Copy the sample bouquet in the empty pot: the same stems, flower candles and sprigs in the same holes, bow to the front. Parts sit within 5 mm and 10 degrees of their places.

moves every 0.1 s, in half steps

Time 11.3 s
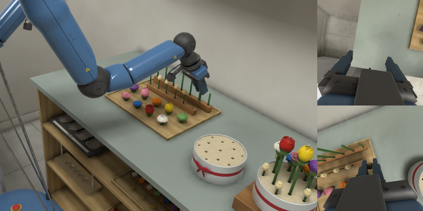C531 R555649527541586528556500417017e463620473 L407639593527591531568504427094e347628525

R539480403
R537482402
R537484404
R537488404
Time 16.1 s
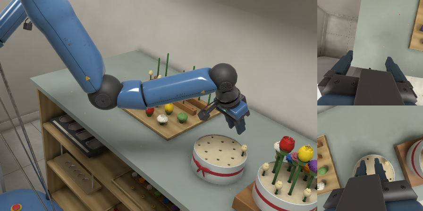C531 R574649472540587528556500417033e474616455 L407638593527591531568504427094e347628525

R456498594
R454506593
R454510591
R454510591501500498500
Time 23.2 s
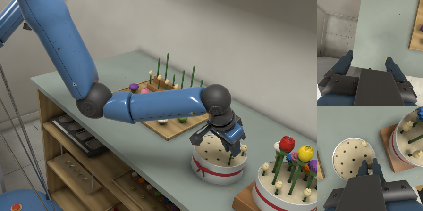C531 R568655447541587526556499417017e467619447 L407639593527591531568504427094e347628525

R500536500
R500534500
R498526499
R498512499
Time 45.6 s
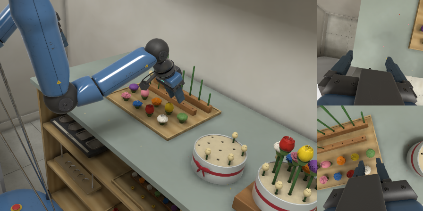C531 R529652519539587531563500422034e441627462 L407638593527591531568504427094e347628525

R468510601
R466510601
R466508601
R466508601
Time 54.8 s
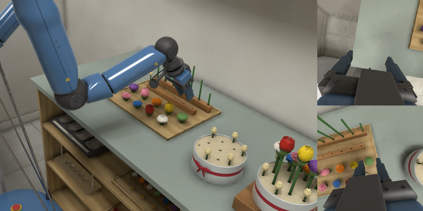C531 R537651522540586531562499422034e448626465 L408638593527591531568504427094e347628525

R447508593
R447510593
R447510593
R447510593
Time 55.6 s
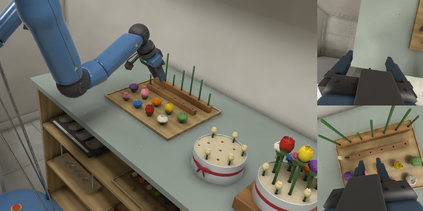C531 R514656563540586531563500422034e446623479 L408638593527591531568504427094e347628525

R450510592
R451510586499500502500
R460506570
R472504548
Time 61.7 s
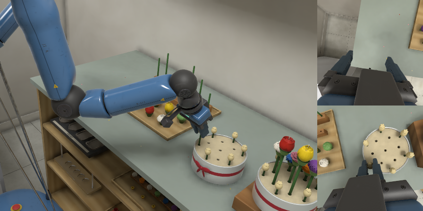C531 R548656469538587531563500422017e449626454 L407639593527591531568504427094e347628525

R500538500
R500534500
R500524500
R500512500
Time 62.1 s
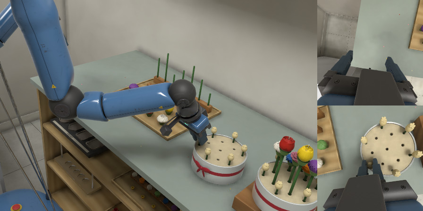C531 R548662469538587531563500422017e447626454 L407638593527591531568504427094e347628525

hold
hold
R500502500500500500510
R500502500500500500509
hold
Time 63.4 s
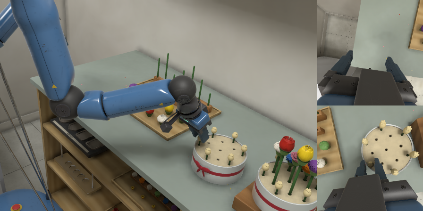C531 R548659469538587531563500422026e448626454 L408638593527591531568504427094e347628525

R498444537500500500496
R497456565
R493472592
R493484602
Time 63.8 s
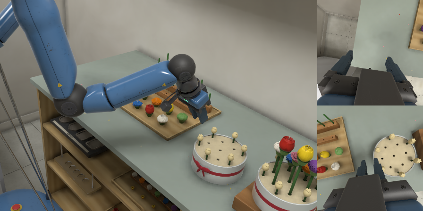C531 R547648482538587531563500422022e450626457 L407638593527591531568504427094e347628525

R494490604
R494494604
R492498604
R492500604
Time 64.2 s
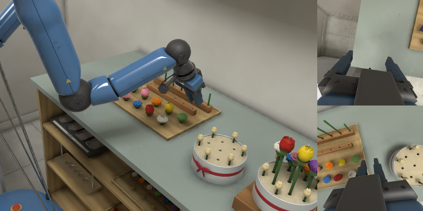C531 R545647505538587530563500422022e452625463 L408638593527591531568504427094e347628525

R494500604502500499500
R492502604
R492500604
R492500604
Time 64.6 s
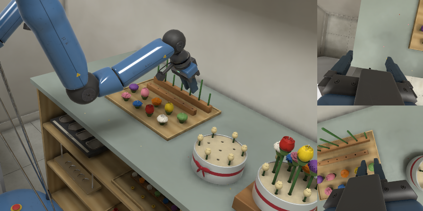C531 R543647528539587531562500422022e456623471 L407639593527591531568504427094e347628525

R494500604
R493502600
R492500595
R494500575
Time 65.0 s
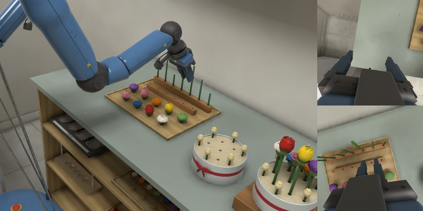C531 R542648551539587531562500422022e460618482 L408639593527591531568504427094e347628525

R496500553
R499500527
hold
R501498498
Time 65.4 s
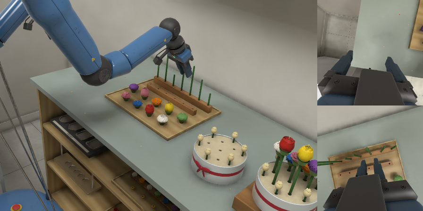C531 R541648558539587531563500422022e462616486 L407639593527591531568504427094e347628525

hold
hold
hold
R513512512
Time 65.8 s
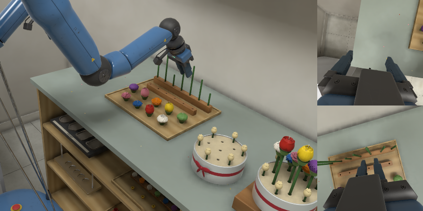C531 R542648558539587531563500422022e462616486 L407639593527591531568504427094e347628525

R529526523
R533530524
R528526520
R515514512
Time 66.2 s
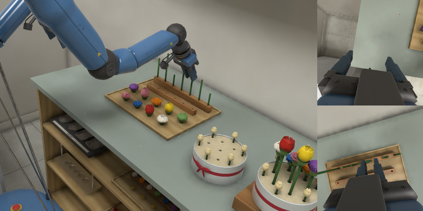C531 R548654563539587531563500422022e467612490 L408639593527591531568504427094e347628525

hold
hold
R498498499500500500478
hold
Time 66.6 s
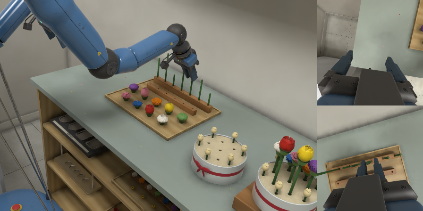C531 R548654563539587531563500422022e467612491 L407638593527591531568504427094e347628525

R500500500
hold
hold
hold
hold
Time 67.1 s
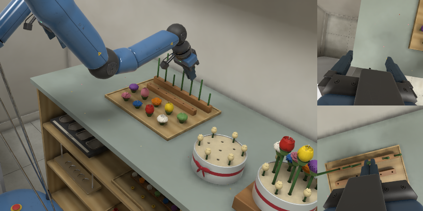C531 R548654563539587531563500422006e467612491 L407639593527591531568504427094e347628525

hold
R500474500
R501446496
R505432483
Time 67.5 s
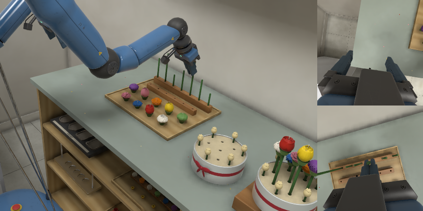C531 R548647563539587531563500422005e467611491 L408639593527591531568504427094e347628525

R510434463
R518446434
R525460409
R526470397
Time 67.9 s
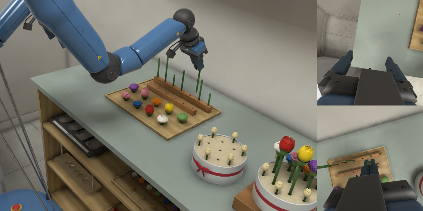C531 R552635547539587531563500422005e469613486 L407639593527591531568504427094e347628525

R527476395
R527480395
R527482395
R527484395
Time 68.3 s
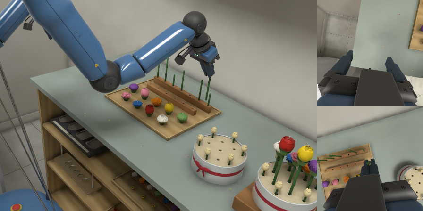C531 R559631524539587532563500422006e471615476 L407639593527591531568504427094e347628525

R527488393
R529488394
R529488394
R529490396
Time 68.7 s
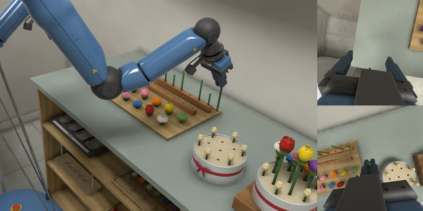C531 R565629500539587531563500422006e473616467 L408638593527591531568504427094e347628525

R527492393
R527496393
R527502395
R526510397500500500500
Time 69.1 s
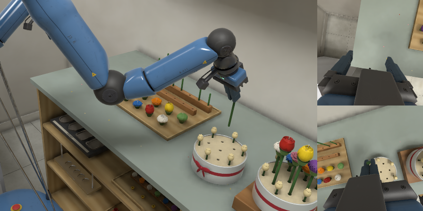C531 R571628477539587532563500422006e477614458 L407639593527591531568504427094e347628525

R524520405
R518532436
R509536467
R503524488
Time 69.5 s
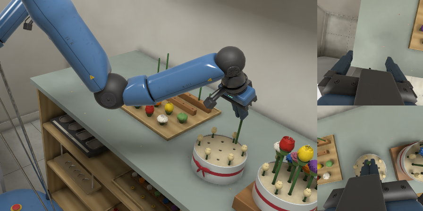C531 R575635465538587532563501422006e478614452 L408638593527591531568504427094e347628525

hold
hold
hold
R498508499
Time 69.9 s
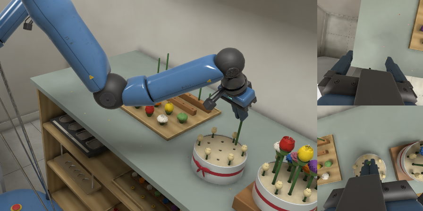C531 R575635465539587531563500422006e478614452 L407639593527591531568504427094e347628525

R498514501
R499514502
R500512500
R500512500
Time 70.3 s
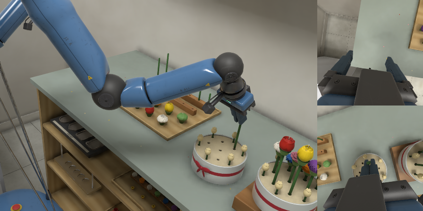C531 R574639465539587531563500422006e477615452 L408639593527591531568504427094e347628525

R500516500
R500522500
R500528500
R500534500
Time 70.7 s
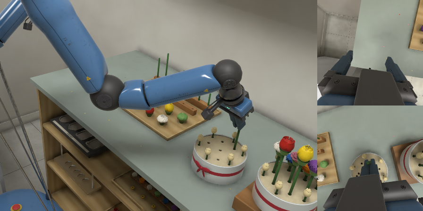C531 R575644465538587532563500422006e475615452 L407638593527591531568504427094e347628525

R500538500
R498534499
R500524500
R500512500
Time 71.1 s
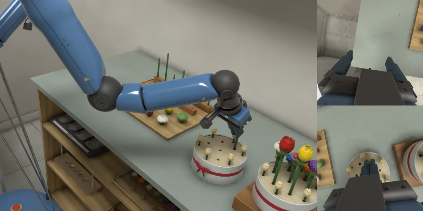C531 R575651465539587532563500422006e474616452 L407638593527591531568504427094e347628525

hold
hold
R500502500499500502510
hold
hold
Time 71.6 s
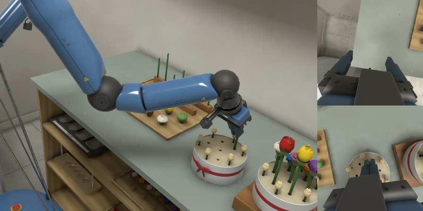C531 R575651465539587531563500422006e474616452 L407639593527591531568504427094e347628525

hold
hold
R500500500
hold
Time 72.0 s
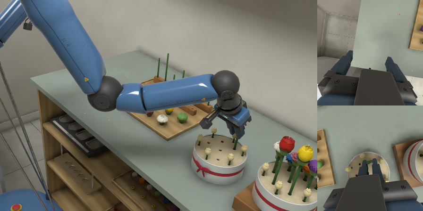C531 R575651465538587531563500422016e474616452 L408639593527591531568504427094e347628525

hold
hold
hold
R500472500
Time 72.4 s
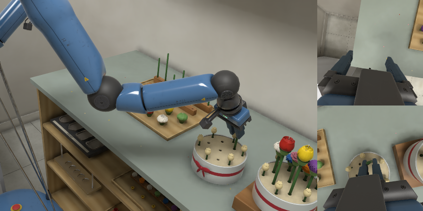C531 R574651465538587531563500422016e474616452 L407638593527591531568504427094e347628525

R500444500
R500426500
R496422505
R485438531
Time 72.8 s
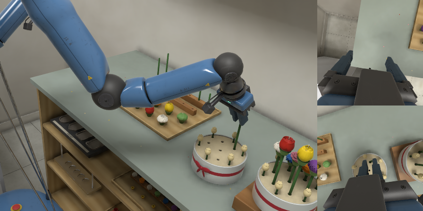C531 R574637466539587531563500422016e477614452 L408638593527591531568504427094e347628525

R473462559500500500506
R461482581
R456494594
R452504601
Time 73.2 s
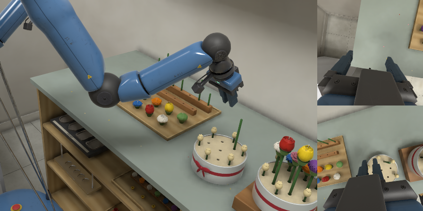C531 R566631482539587531563500422022e473617458 L408639593527591531568504427094e347628525

R452508599
R452510599
R454512599
R454514597
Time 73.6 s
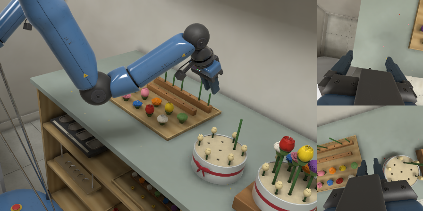C531 R556633504539587531562500422022e465620466 L407638593527591531568504427094e347628525

R453514597
R453514597
R453516597
R453516597
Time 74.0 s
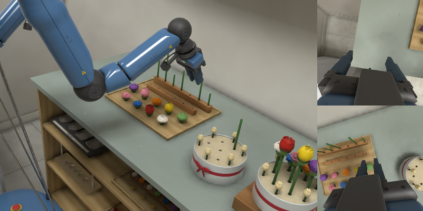C531 R545637525539587531562500422022e460621472 L407639593527591531568504427094e347628525

R454516599
R454516599
R453516597
R453516597
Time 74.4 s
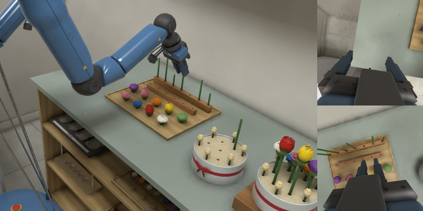C531 R535641547539587531562500422022e457620480 L408639593527591531568504427094e347628525

R453516597
R453514597
R453516597
R455516595
